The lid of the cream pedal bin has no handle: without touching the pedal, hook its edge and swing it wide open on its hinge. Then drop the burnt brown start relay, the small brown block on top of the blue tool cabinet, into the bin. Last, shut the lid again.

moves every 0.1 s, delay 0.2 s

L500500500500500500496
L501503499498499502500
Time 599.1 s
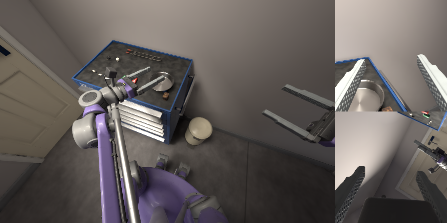C561 R575566294430507571436536432080e521553215 L489582338575507565565484426080e482566202

L502508498495498505494
L504514497492498508500
L505518496490497511494
L504521496488496512500
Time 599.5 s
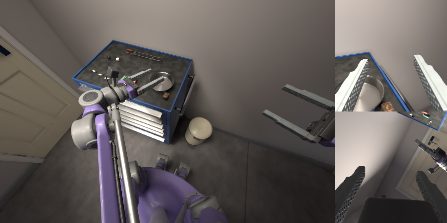C561 R575566294430507571436536432080e521553215 L490584337574514566567483428070e481566200

L504521495488496513496
L504521496488496513500
L503521497488496513495
L503521497488496513500
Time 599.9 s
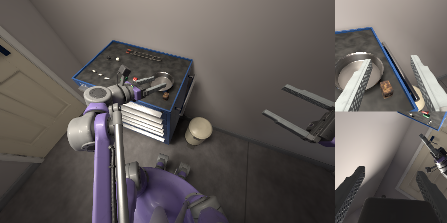C561 R575566294430507571436536432080e521553215 L492595335564541565575485436060e473568193

L503521498488496512500
L503521499488497512500
L502521500488497513496
L502521501488496513500
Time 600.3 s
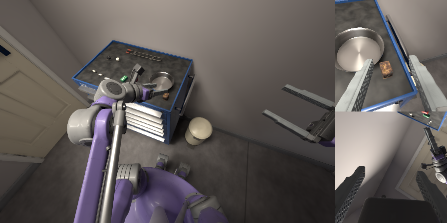C561 R575566294430507571436536432080e521553216 L493604335551563559581488442055e460566195

L502520501487496513500
L501519502488496513500
L500519503488496513500
L500516503490496511500
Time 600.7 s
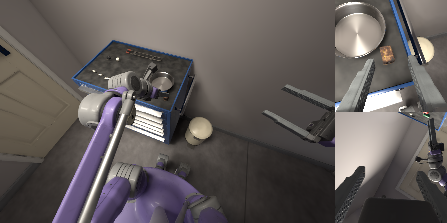C561 R575566294430507571436536432080e521553215 L494611335536579549585494448051e451562201

L500512503492497508500
L499507502495498505500
hold
hold
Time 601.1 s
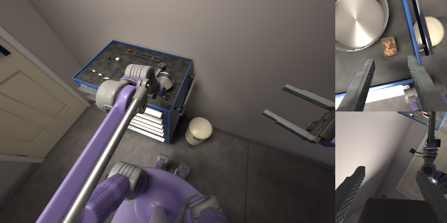C561 R575566294430507571436536432080e521553215 L494618336521590539588500453051e447556214

L501502500
L503511505
L505521510
L505525512
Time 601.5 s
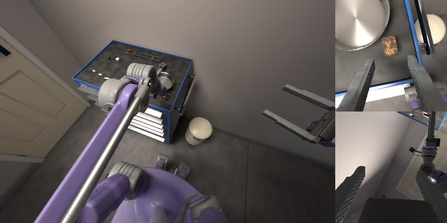C561 R575566294430507571436536432080e521553216 L494620337521590539588500453051e447556215

L505524510
L505521509
L504517508
L502510504
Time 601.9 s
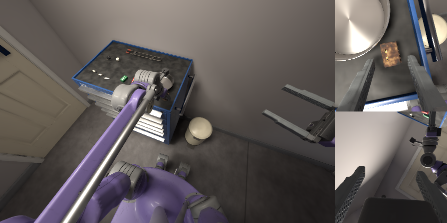C561 R575566294430507571436536432080e521553215 L497630342521590539588500453051e449554222

hold
hold
L500500500500500500461
hold
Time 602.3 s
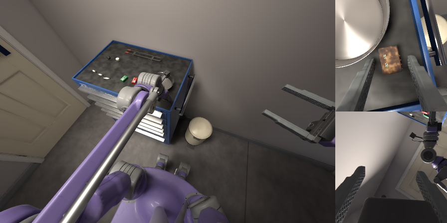C561 R575566294430507571436536432080e521553215 L497633343521590539588500453051e450553223

hold
hold
hold
hold
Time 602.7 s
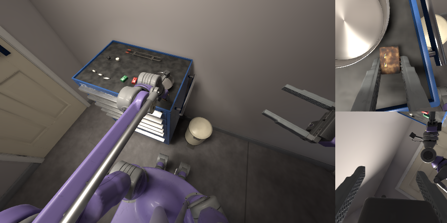C561 R575566294430507571436536432080e521553215 L497633343521590539588500453028e450553223

L500498500
L500490498500501500500
L501481495
L501473493500502500500
L501468492500503500500
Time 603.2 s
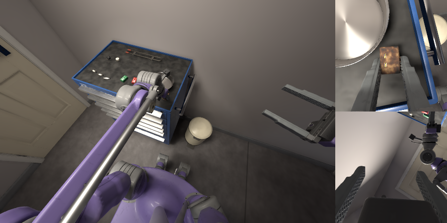C561 R575566294430507571436536432080e521553215 L497629342521590538588500452028e449554222

L501472493500503500500
L502481495
L501491498500501500500
L500497499
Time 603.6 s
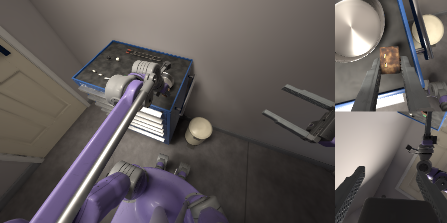C561 R575566294430507571436536432080e521553215 L498617339522590538586500449028e447555219

hold
L500500500
R501502501 L502500499
R504513504502499498500 L508500489500504500500
R508525508503498497500 L516500478500509500500
